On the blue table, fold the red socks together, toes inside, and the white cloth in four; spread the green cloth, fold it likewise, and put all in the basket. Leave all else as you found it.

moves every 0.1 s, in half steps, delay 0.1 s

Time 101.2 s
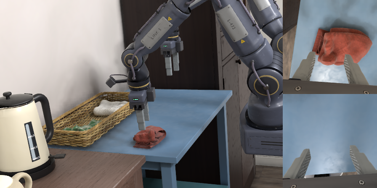C516 R524607700500600500540500592070e595515704 L494624602503599516522483596051e545514567

hold
hold
hold
L502518499
L499540496
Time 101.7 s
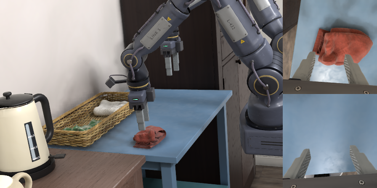C516 R524607700500600500540500592070e595515704 L493625601504599516522484596051e545515567

L499560493
L499564493
L502556496
L502540499
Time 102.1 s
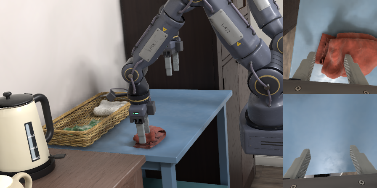C516 R524607700500600500540500592070e595515704 L493637600504599516522484596051e538518568

L501520502
R503498500 L501506502500500500490
L502502506500500500490
L504502512500500500490
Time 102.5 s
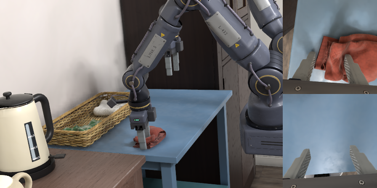C516 R524607700500600500540500592070e595515704 L493640600504599516522483596051e535521569

L505502516
L506502513498498501490
L505502516498500501490
L506504513498500501490
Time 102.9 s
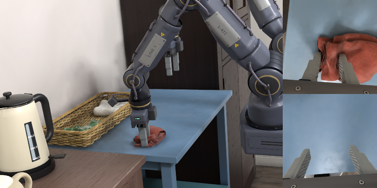C516 R524607700500600500540500592070e595515704 L494640603504599517522483596031e535521570

L506504513500500500490
L505504509500500500490
L503504508499500498490
L504506502497500500493
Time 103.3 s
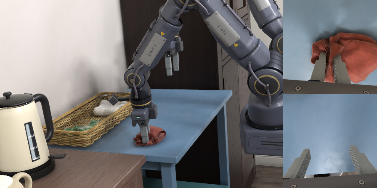C516 R524607700500600500540500592070e595515704 L494639606504598517522483596012e535521571

L503506500498500501494
hold
hold
L503500500
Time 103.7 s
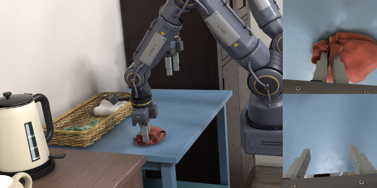C516 R524607700500600500540500592070e595515704 L494639606503599516522483596009e535520572

L504484505494496499500
L505466509490494500500
L505444516487490503500
L505428519485488504500
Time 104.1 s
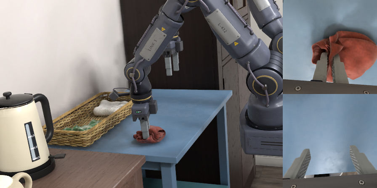C516 R524607700500600500540500592070e595515704 L494635607503599512519488597009e537519574

L499420524485484504500
L490416529488478504500
L474414538497466505500
L461416544504458505500
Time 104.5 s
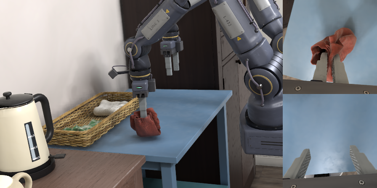C516 R524607700500600500540500592070e595515704 L493619612499600503506497600009e546513577

L449418548509452505500
L443424551512448506500
L438430560515446509500
L436442567513446507500
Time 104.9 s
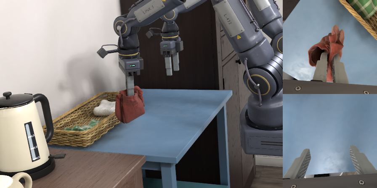C516 R524607700500600500540500592070e595515704 L482603623493599509472490595008e548511580

L432458575513448507500
L430474582511450507500
L429488585511454507500
L430496589511456507500
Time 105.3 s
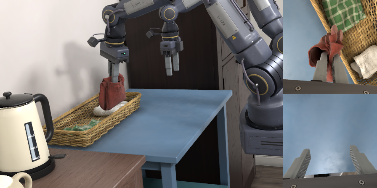C516 R524607700500600500540500592070e595515704 L468595638484598512441481579008e543515591

L429502587511456507500
L432504588511456507500
L431504586511456507500
L435508582511458507500
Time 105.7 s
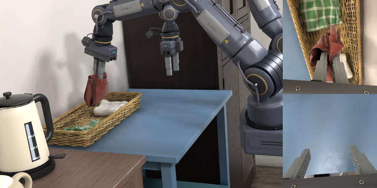C516 R524607700500600500540500592070e595515704 L453596656477596513421473556008e535525607

L453534560509470505500
L473560537508480507500
L492574512505490506500
L507574499503496508500
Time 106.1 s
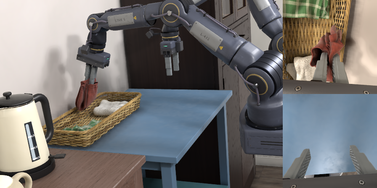C516 R524607700500600500540500592070e595515704 L444605667471595513413468538008e528539619

L520570489505500509500
L527566486506500511500
L533556484506500511500e517474489
L536552484504500512500e515480493
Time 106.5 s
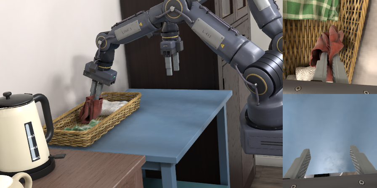C516 R524607700500600500540500592070e595515704 L449620665464592516415461536008e532535618

L534550485505500509500e514486499
L531544488503500508500e511494507
L524538488
L521532491501500504500
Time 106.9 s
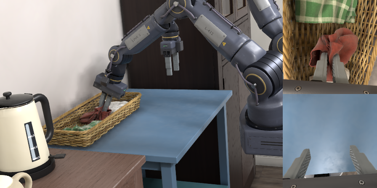C516 R524607700500600500540500592070e595515704 L455629663459590518418456536008e534533618

L511518494
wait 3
L502498499
L500498497
hold
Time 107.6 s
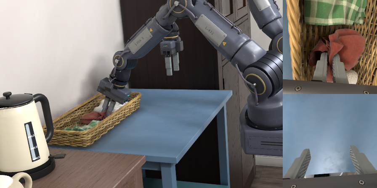C516 R524607700500600500540500592070e595515704 L456633662458589518418455536008e535533619

hold
hold
L502500499491498479517
L500498497484498461527
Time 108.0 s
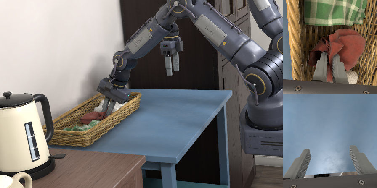C516 R524607700500600500540500592070e595515704 L456633662459590517418456536008e535533619

L500494497487500467500
L503486498
L509470498
L509452495500500500512
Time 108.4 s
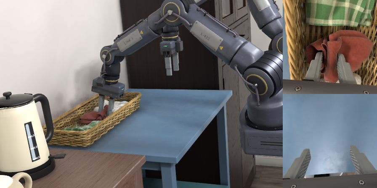C516 R524607700500600500540500592070e595515704 L456631662476597510411474538033e529538619

L512432493
L517418486499502498509
L540428463495510491500
L565450440492516486510
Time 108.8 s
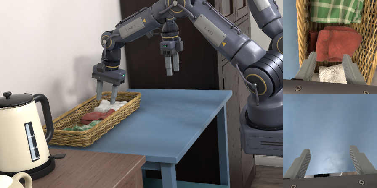C516 R524607700500600500540500592070e595515704 L461616658479597510412477541046e535529613

L581466428491520482500
L587472426489520480509
L582476427488520482500
L579478429489520483505
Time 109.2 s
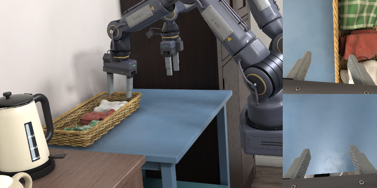C516 R524607700500600500540500592070e595515704 L475610646491599506416489553065e540521604

L563484444492516486500
L546488458494510489500
L524494478495506494500
L509496493498502497500
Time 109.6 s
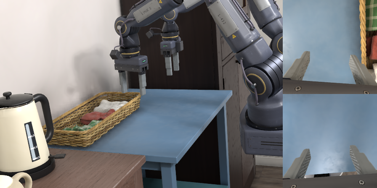C516 R524607700500600500540500592070e595515704 L487607635500600501421499561070e546514595

hold
L502500499
hold
hold
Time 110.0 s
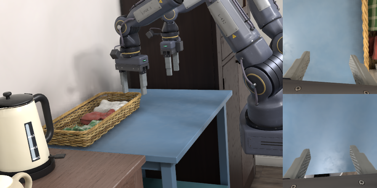C516 R524607700500600500540500592070e595515704 L487607635500600500421500561070e546514595

hold
L502500499
hold
hold
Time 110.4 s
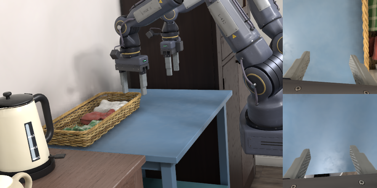C516 R524607700500600500540500592070e595515704 L487607635500600500421500561070e546514595

hold
hold
hold
hold
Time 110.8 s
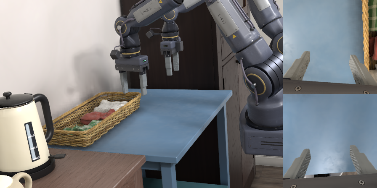C516 R524607700500600500540500592070e595515704 L487607635500600500421500561070e546514595

done
